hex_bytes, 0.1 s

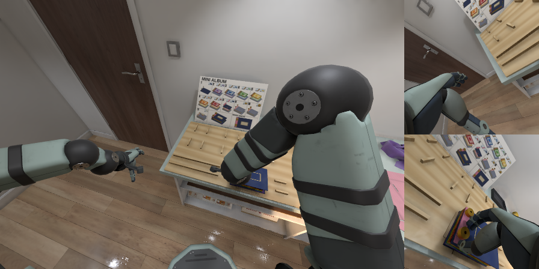R 149 545 295, 0 100 0, 50 0 86, 33, tips 12 17 104, 20 62 105, 5 62 105, -8 34 55. L -269 499 307, -1 100 -1, 7 -1 -100, 81, tips 13 25 94, 18 -104 95, 4 -105 96, -11 -105 93. Base. Camera 616, 0 71 71, 100 0 0

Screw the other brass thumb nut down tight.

80680A80681B7FC6209728008008008008008008008008008008008008047FE800800800800000800800800800800800800800800800800800800800800
